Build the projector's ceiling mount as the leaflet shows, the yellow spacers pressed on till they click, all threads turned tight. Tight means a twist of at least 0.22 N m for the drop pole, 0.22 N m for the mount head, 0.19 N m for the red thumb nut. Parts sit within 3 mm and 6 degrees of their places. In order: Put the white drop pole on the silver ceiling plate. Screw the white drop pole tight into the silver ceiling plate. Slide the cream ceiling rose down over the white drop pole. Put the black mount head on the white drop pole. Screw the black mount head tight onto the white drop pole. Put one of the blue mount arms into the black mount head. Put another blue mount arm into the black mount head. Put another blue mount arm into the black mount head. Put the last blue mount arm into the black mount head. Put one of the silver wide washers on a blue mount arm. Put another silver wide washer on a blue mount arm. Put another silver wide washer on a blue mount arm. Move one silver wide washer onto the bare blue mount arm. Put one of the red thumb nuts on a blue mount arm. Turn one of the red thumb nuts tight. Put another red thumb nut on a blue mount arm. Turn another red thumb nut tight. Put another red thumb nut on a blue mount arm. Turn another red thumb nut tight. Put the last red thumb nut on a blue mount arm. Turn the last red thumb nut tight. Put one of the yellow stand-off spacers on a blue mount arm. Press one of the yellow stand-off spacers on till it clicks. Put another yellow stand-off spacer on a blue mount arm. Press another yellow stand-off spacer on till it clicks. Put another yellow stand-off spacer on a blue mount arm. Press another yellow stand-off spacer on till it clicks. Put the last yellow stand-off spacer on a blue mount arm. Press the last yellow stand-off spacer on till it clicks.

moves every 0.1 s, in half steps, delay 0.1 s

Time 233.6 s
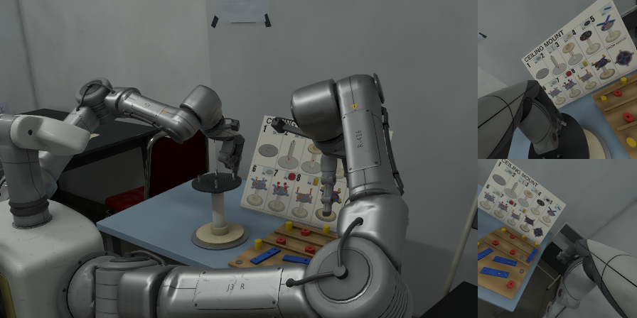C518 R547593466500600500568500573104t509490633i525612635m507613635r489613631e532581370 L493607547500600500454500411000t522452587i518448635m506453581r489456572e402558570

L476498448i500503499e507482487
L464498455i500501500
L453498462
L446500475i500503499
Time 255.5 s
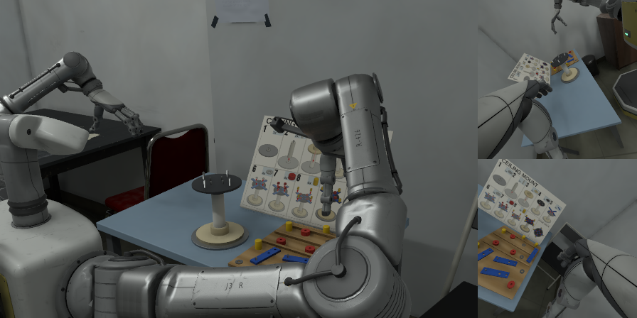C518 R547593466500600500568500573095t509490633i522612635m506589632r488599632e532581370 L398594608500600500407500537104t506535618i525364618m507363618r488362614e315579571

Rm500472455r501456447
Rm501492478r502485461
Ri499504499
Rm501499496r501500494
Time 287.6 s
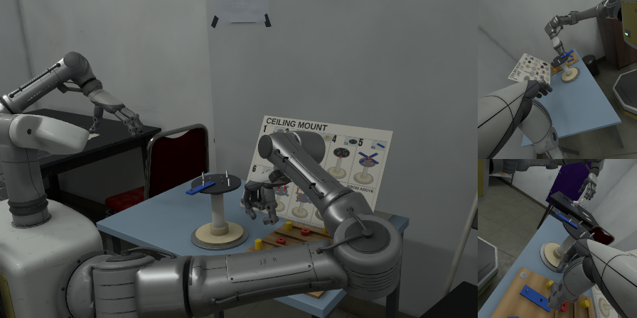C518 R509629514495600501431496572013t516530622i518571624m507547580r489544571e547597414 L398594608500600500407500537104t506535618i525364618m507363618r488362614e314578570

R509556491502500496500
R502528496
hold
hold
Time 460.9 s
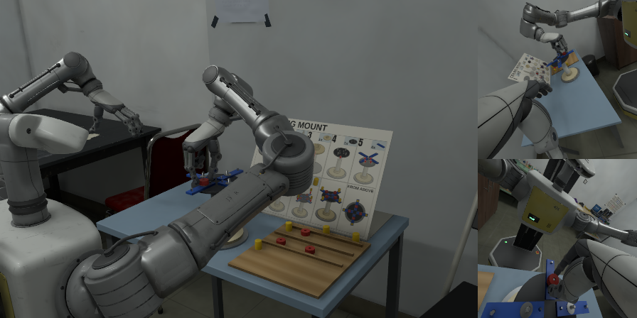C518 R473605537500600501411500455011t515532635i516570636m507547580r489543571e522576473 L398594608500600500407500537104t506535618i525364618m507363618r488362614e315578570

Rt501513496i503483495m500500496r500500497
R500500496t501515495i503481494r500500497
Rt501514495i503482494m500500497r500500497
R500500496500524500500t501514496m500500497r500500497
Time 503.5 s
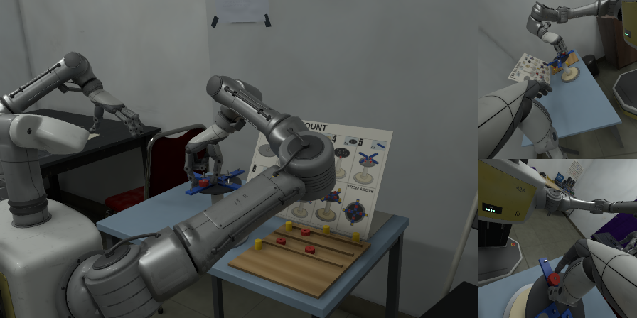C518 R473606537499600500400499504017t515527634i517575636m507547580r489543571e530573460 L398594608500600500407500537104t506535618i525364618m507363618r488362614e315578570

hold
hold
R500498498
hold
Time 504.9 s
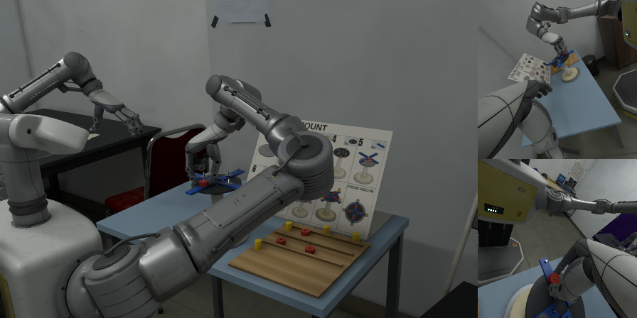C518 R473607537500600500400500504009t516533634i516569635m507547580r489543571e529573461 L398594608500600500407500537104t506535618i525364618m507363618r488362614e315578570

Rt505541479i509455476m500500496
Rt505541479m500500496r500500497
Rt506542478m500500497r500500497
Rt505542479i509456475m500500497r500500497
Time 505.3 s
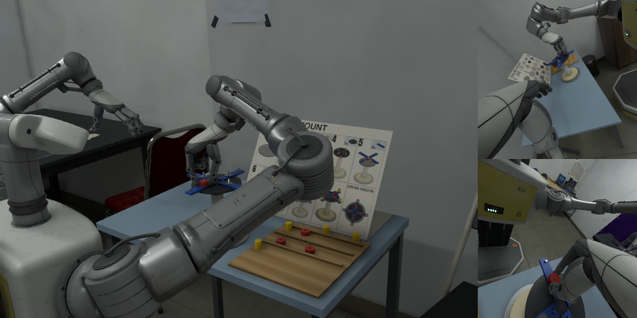C518 R473607537500600500400500504006t516534634i517567636m507547575r489543567e529574461 L398594608500600500407500537104t506535618i525364618m507363618r488362614e315578570

Rt505541479m500500497r500500497
Rt505541479m500500497r500501497
Rt505541479m500500497r500501497
Rt505541479m500500497
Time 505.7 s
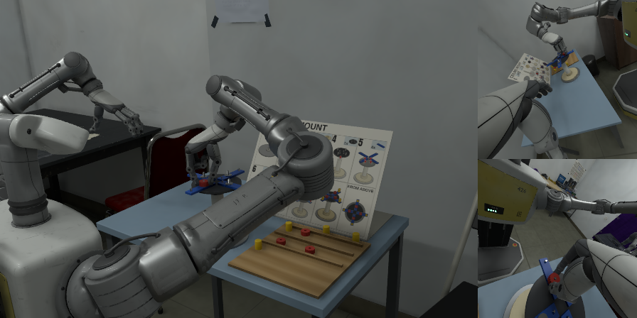C518 R473607537500600500400500503006t516534634i517567636m507547572r489544563e529574461 L398594608500600500407500537104t506535618i525364618m507363618r488362614e315578570

Rt505541479m500500497r500501498
Rt505541479m500501498
Rt505541479r500501499
Rt505541479m500501499r500502499
Rt505541479
R500498496500502500500t505541479
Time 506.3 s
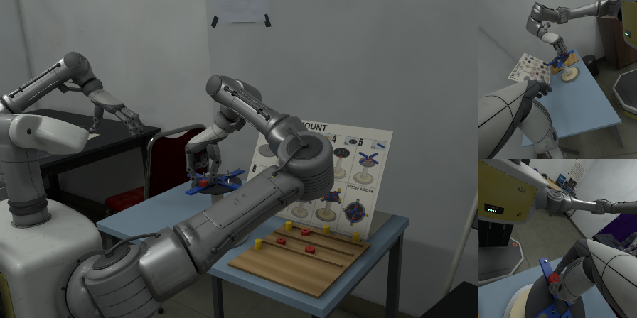C518 R473607537500600500400500503007t516534634i517567636m507548568r489546560e529574461 L398594608500600500407500537104t506535618i525364618m507363618r488362614e315578570

R500498496500512500500t505541479e503490490
R500500496500524500500t505541479
R500498496502530498500t505541479
R500498496502532500500t505542479
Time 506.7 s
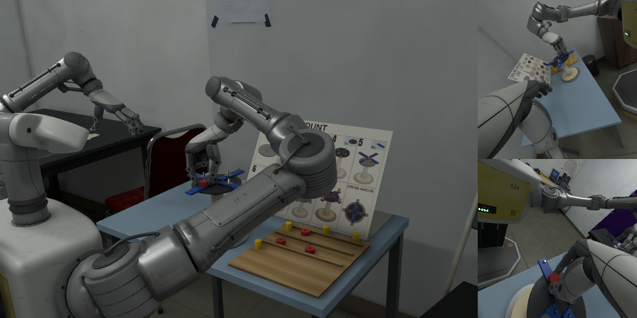C518 R473607537500600500401500514008t516534634i517567636m507549568r489547560e530572458 L398594608500600500407500537104t506535618i525364618m507363618r488362614e315577570

R500500496500522500500t505542479
Rt506542478
Rt505542478
Rt505541479
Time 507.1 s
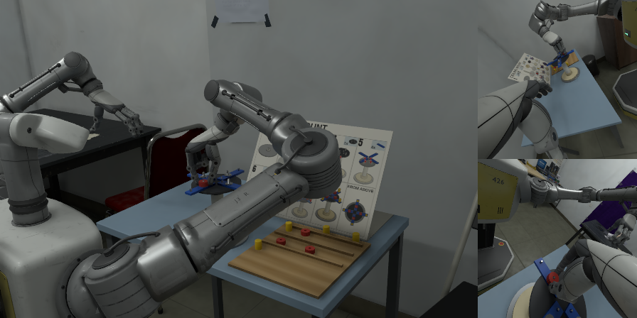C518 R473607538500600500403500525006t516535634i517566636m507549568r489547560e531570455 L398594608500600499407500537104t506535618i525364618m507363618r488362614e314577570

Rt505540479
Rt505540479
Rt505540479
Rt505540479
Rt504533485i507464482
R499498494t501513496i502485495
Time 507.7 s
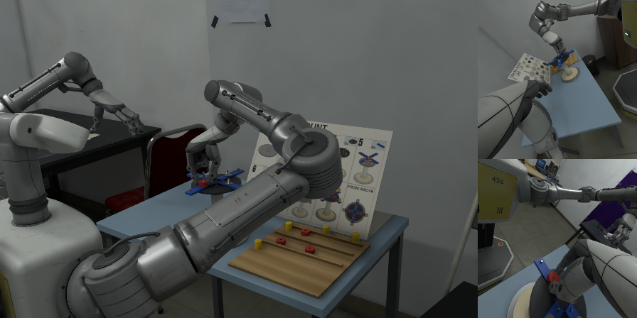C518 R473607537500600500403500526006t516535634i517566636m507549568r489547560e531570455 L398594608500600500407500537104t506535618i525364618m507363618r488362614e314577570

R499496494t500500499i500501500
Rt500500499
Rt500501500
Rt500501500i500500499
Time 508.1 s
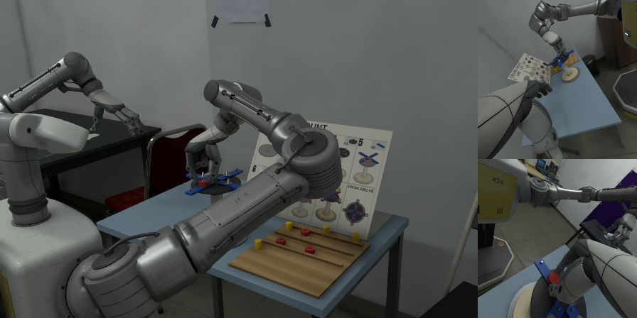C518 R473607537500600500403500526010t516533633i516569636m507549568r489547560e531570455 L398594608500600500407500537104t506535618i525364618m507363618r488362614e314577570

Rt500499500i500501499
Rt499495500i500504500m500500502r500499503
Rt499493500i500507500m500497505r500499505
Rt499495500i500504500m500498508r500499506
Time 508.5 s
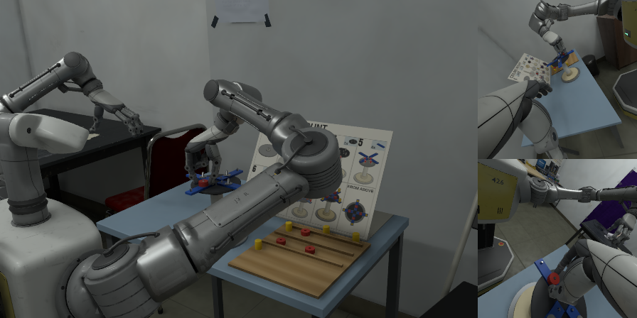C518 R473606537500600500403500526015t515529634i516573636m507548569r489546562e531570455 L398594608500600500407500537104t506535618i525364618m507363618r488362614e315577570

Rt500498500i500501500m499499508r500499506
Rm499501506r500499505
Ri500499500r500498504
Rm500500502
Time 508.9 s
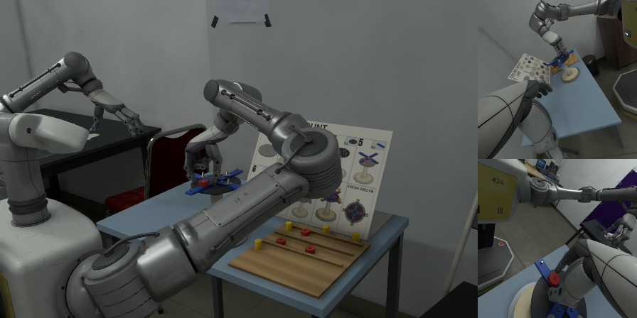C518 R473606537500600500403500526019t515526634i516576636m507546578r489545569e531570455 L398594608500600500407500537104t506535618i525364618m507363618r488362614e315577570

Rm500500502
hold
R498500496m500501501
R497502494i500498500
Rt501504501i500494500
hold
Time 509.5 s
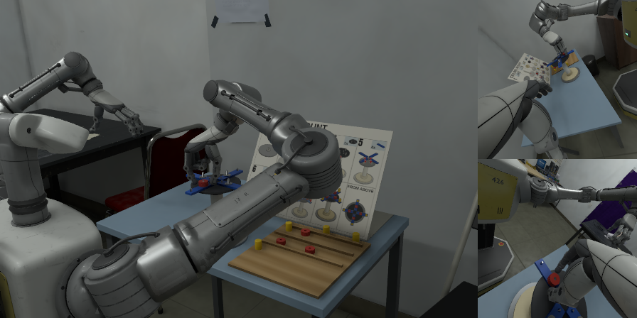C518 R473607537500600500403500526019t515526634i516575636m507547580r489543571e531570455 L398594608500600500407500537104t506535618i525364618m507363618r488362614e315577570

Rt501504500i500494500
Rt501505500i500494500
Rt501505500i500496500
Rt500507498i501491497
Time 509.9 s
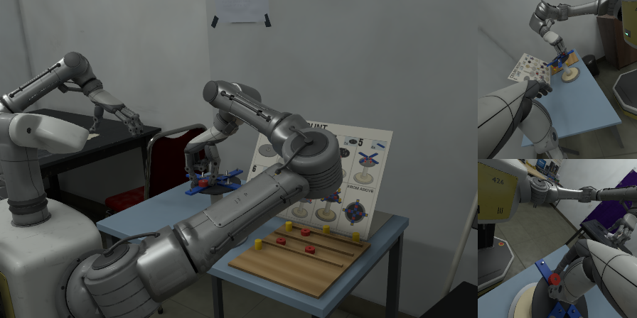C518 R473607537500600500403500526012t515530634i516569636m507547580r489543571e531570454 L398594608500600500407500537104t506535618i525364618m507363618r488362614e315577570

Rt502524491i504475489m500500497r500500498
Rt505540481i508461479r500500497
Rt505544477i509457475m500500496r500500497
Rt505544478m500500497r500500497
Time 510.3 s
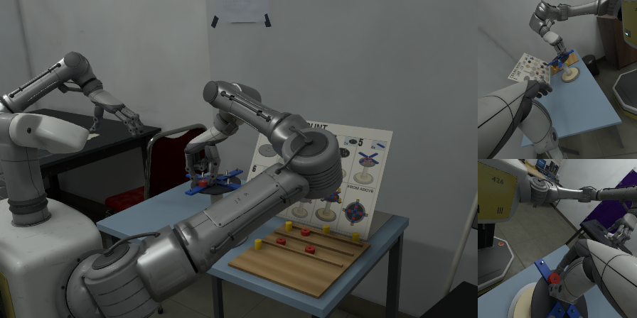C518 R473607537500600500403500526008t516533634i517566635m507547578r489543569e531570455 L398594608500600499407500537104t506535618i525364618m507363618r488362614e315577570

Rt505543478m500500497r500500497
Rt505542479i509457475m500500497r500500497
Rt505542478m500500497r500501497
Rt505542478m500500497r500501497
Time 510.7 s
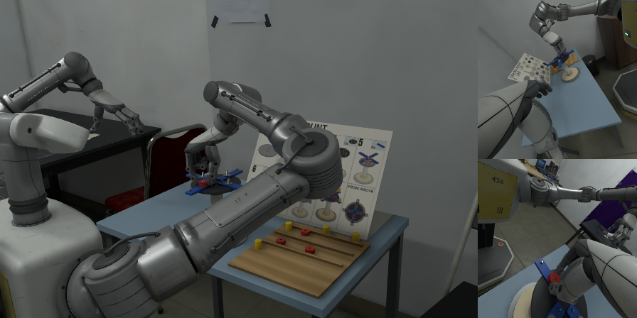C518 R473607537500600500403500526007t516534634i517567635m507548574r489543565e532570454 L398594608500600500407500537104t506535618i525364618m507363618r488362614e314577570

Rt505542478m500500497r500501497
Rt505542479m500500497
Rt505542479m500500497r500501498
Rt505542479m500501497
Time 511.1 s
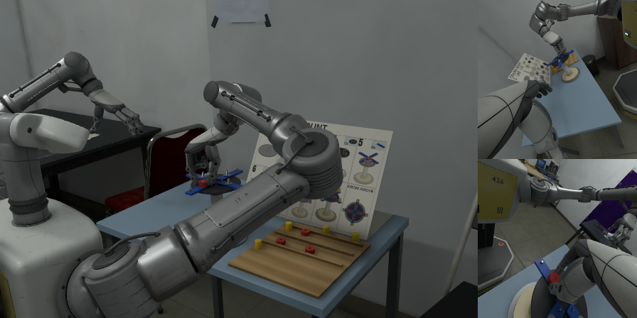C518 R473607537500600500403500526007t516534634i517567635m507548570r489545561e532570454 L398594608500600500407500537104t506535618i525364618m507363618r488362614e314577570

Rt505542479r500502499
Rt505542479
Rt505542479
R499496494500502500500t505542479
R499496494500512500500t505542479
R499496494500524500500t505542479e502484480
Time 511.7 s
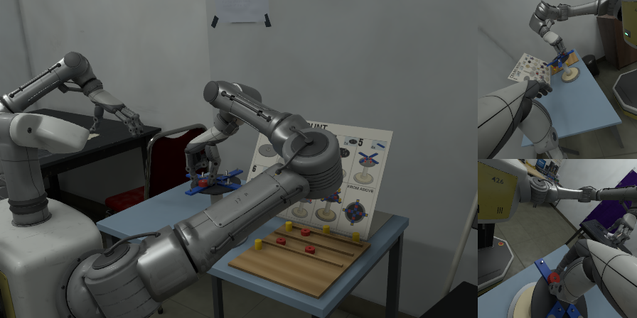C518 R473607537500600500404500526008t516534634i517567635m507549567r489547560e532570454 L398594608500600500407500537104t506535618i525364618m507363618r488362614e314577570

R499496492500530500500t505542479
R499496492500530500500t505542478
R499496492502522500500t505542478
R497498494t505542478
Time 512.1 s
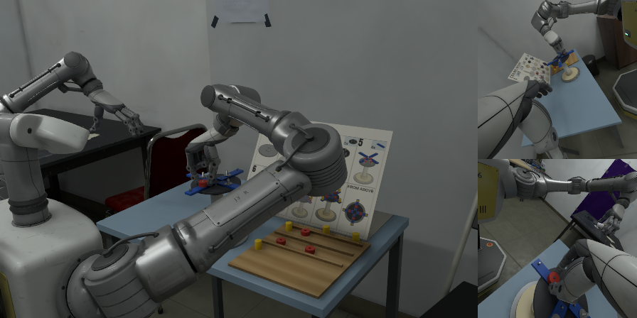C518 R473607537500600499410500543007t516534634i517566635m507549567r489547560e532567450 L398594608500600500407500537104t506535618i525364618m507363618r488362614e314577570

Rt505542478
Rt505542478
Rt505542479
Rt505542478
Rt505542478
Rt505542478
Rt503535485i506465483
R496496496t501514496i502486495
R496494496t500499500i499500500
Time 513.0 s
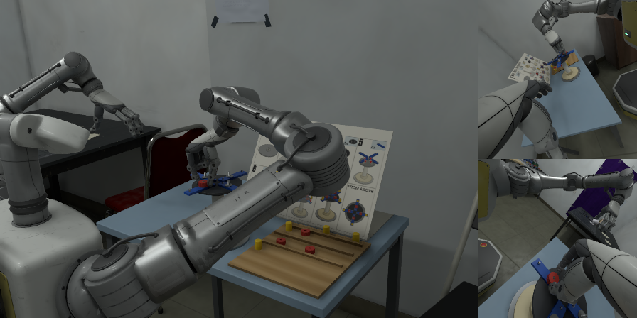C518 R473607537500600500412500547007t516534634i518565635m507549567r489547560e532566448 L398594608500600500407500537104t506535618i525364618m507363618r488362614e314577570

Ri500501500
R498496496500500500500t500501499i500501500
Rt500502499i500501499
Rt500500499i500502499
Rt499496499i500507500m500500502r500499503
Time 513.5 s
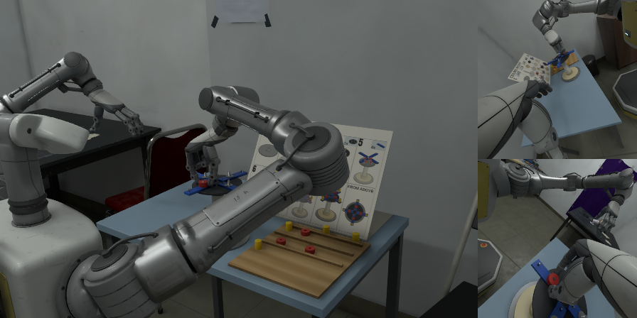C518 R473607537500600500412500547012t515530634i517567635m507549567r489547560e532566448 L398594608500600500407500537104t506535618i525364618m507363618r488362614e315578570

Rt499496500m500496505r500499505
Ri499504501m500498508r500499506
Rt500499501m500499508r500499506
Rt500501500m500501506r500499505
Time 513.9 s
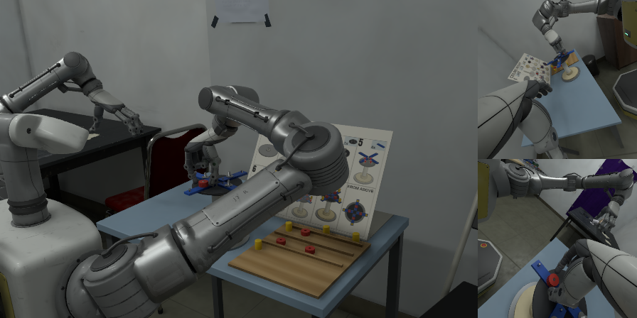C518 R473606537500600500412500547018t514526634i516574635m507546574r489546566e532566448 L398594608500600500407500537104t506535618i525364618m507363618r488362614e315578570

Rt500501500m500501504r500498504
R500496496t500499500i500502500
R504484496m500501502
R512470495i500501500
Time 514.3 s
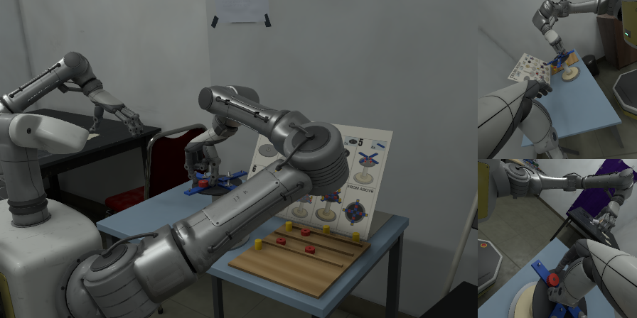C518 R473606537500600500412500547019t515526634i516575635m507547579r489543571e532566448 L398594608500600500407500537104t506535618i525364618m507363618r488362614e315578570

R537464491500502500500e501492486
R567468486500504500500e508496475
R596474482500506500500e515506465
R612482480500508500500e519516466
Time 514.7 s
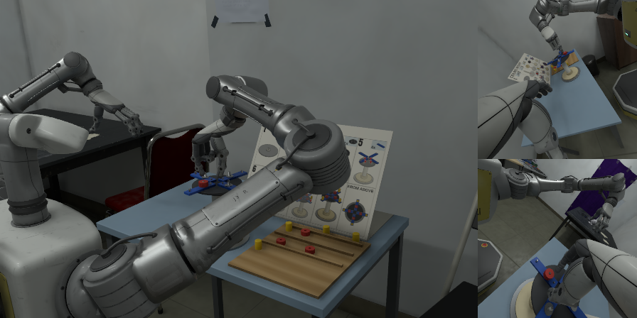C518 R480600535500600500412500548021t514525634i516576635m507547580r489543571e533565445 L398594608500600500407500537104t506535618i525364618m507363618r488362614e315578570

R616504478500508500500e521524466
R612530478500508498500e523530466
R598562481498510498500e523538470
R580584485498510498500e522544474
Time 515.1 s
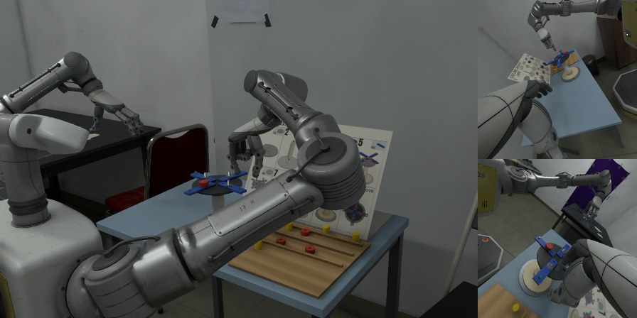C518 R504601531499600500415499553021t514525634i516576635m507547580r489543571e537569436 L398594608500600500407500537104t506535618i525364618m507363618r488362614e315578570

R559604489500510498500e522550478
R545612490500510500500e522554482
R535608491500508500500e517550485
R527598492e513544489
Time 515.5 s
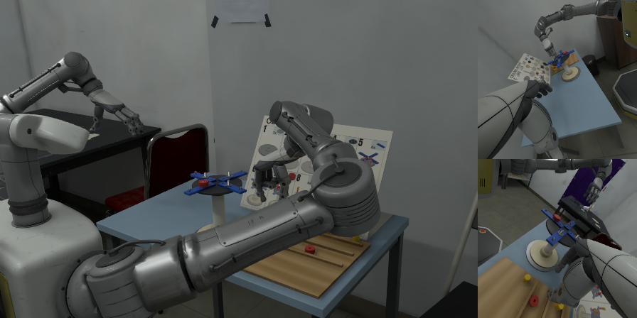C518 R517622529500600500419500559021t514525634i516576635m507547580r489543571e542579430 L398594608500600500407500537104t506535618i525364618m507363618r488362614e315578570

R517574493502502498500
R508552495502502498500
R504524496
hold
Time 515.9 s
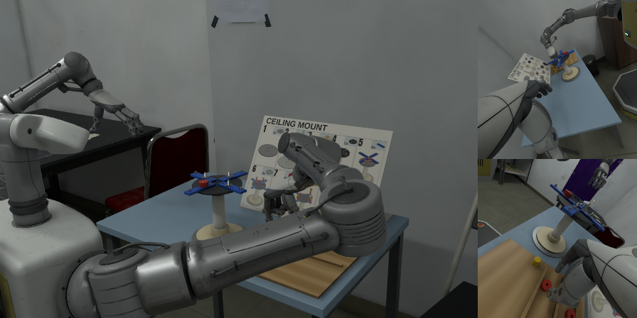C518 R521638528500600500421500561021t514525634i516576635m507547580r489543571e544586428 L398594608500600500407500537104t506535618i525364618m507363618r488362614e315578570

R500498498500500500500
hold
hold
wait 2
R500510498
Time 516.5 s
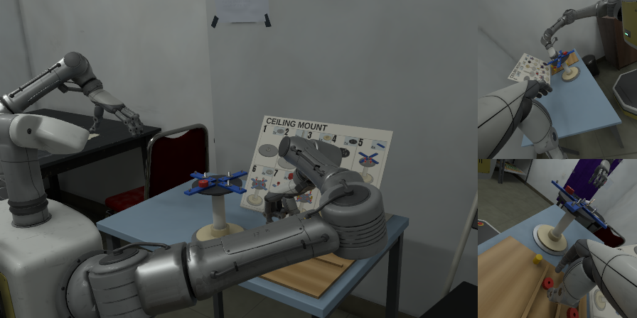C518 R522639528500600500421500561021t514525634i516576635m507547580r489543571e544587428 L398594608500600500407500537104t506535618i525364618m507363618r488362614e315578570

R500522498
R500528498
R500524498
R498518498
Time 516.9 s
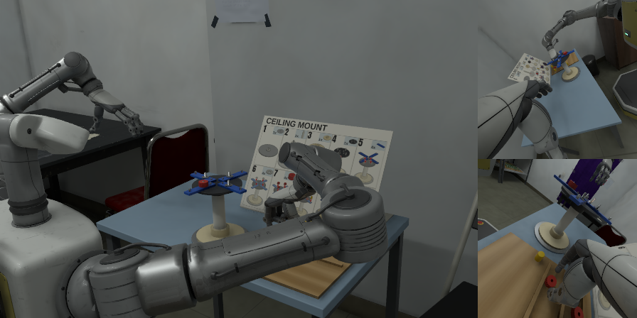C518 R522644529500600500421500561021t514525634i516576635m507547580r489543571e545589428 L398594608500600500407500537104t506535618i525364618m507363618r488362614e315578570

R498512498t500501500i500498500
R500506498t501505500i500495500
R500502498i500495500
Ri500494500
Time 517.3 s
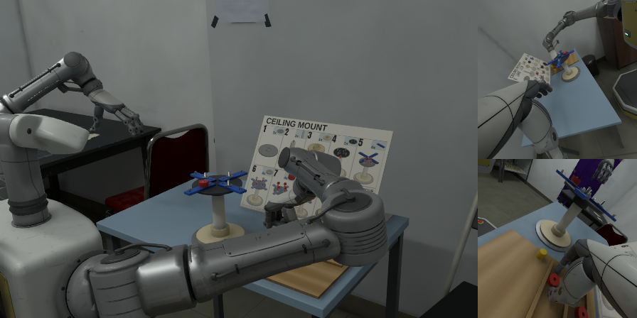C518 R522646529500600500421500561017t515528634i516574636m507547580r489543571e545590429 L398594608500600500407500537104t506535618i525364618m507363618r488362614e315578570

Rt500503501i500494500
Rt500503500i500493499
Rt501504500i501492499
Ri501495500
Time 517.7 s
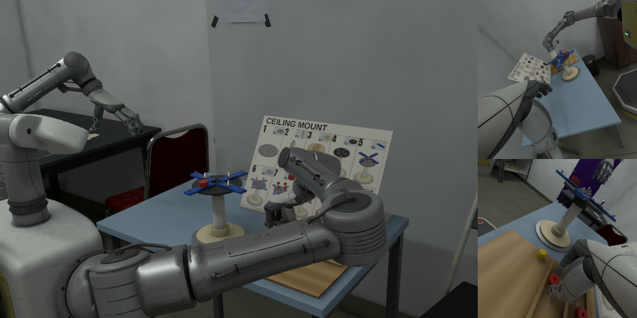C518 R521646529500600500421500561011t515531634i516570636m507547580r489543571e545590429 L398594608500600500407500537104t506535618i525364618m507363618r488362614e315578570

Rt500505499i501493498m499500499
Rt501511497i502488496m500500496r500500497
Rt501515496i502484495
Rt501514496m500500497r500500497
Rt501514496m500500497r500500497
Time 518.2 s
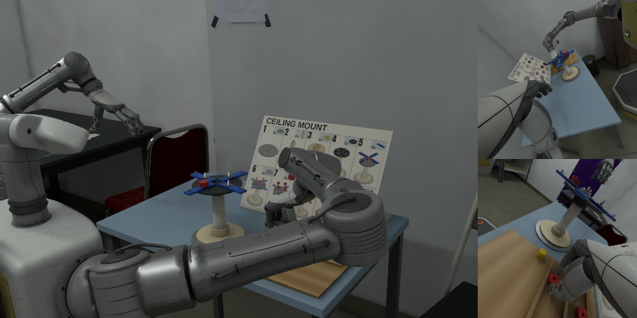C518 R522646529500600500421500561009t516533634i516568636m507548577r489543569e545590429 L398594608500600500407500537104t506535618i525364618m507363618r488362614e315578570

Rt501514496m500500497r500500497
Rt501514496m500500497r500500497
R500498496t501514496m500500497r500501497
R500480496t501514496m500500497r500501497
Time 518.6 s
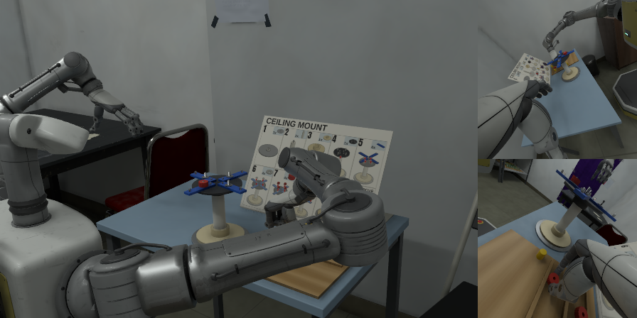C518 R522646529500600500421500561008t516533634i516568636m507548574r489543565e545590429 L398594608500600500407500537104t506535618i525364618m507363618r488362614e315578570

R498458498500496500500t501514496m500500497e495480508
R488426503500486500500t501510498i502489497m500500497r500501498e490468521
R477404510500476500500t500506498i501493498e485464537
R469386515500464500500t500507498i501492498r500502500e479464554
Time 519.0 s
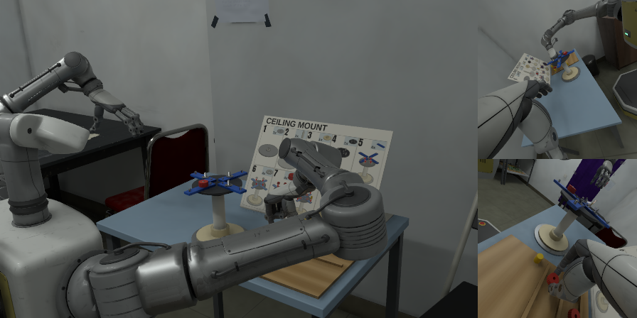C518 R521638529500600500419500558009t516533634i516568636m507548570r489545562e544586430 L398594608500600500407500537104t506535618i525364618m507363618r488362614e314577570

R462380517500454500500t500509497i501491497e474464572
R450382522502448500500t501511497i502490497r499501500e466464589
R437390529500444502500t501512497i502488497m500501499e453464600
R420408537500442502500t501514496i502487496r500500499e442466613
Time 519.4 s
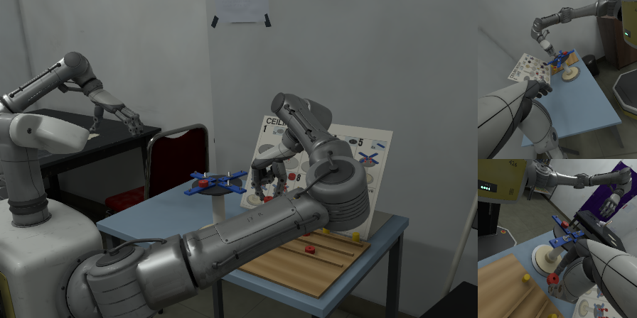C518 R513615533500600501405500531009t516533634i517567635m507548569r489547561e539578442 L398594608500600500407500537104t506535618i525364618m507363618r488362614e315577570

R406426544500442500500t501515496i502485495e431470618
R395452549500444500500t501515496e421480620
R389474550500450500500t501515496e418492613
R393492549500458502500t501515496i502486496e419498599
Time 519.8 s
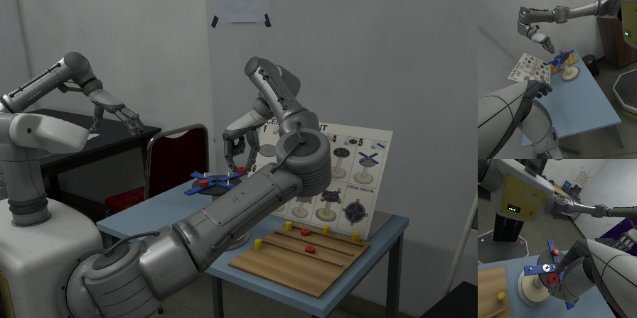C518 R495599542499600501400499491009t516533634i517567635m507549568r489547561e526572465 L398594608500600500407500537104t506535618i525364618m507363618r488362614e315578570

R406500544500468502500t501515496e425498582
R433508530500480500500t501515496
R458514516502490500500t501514496
R484512505502496500500t501514496
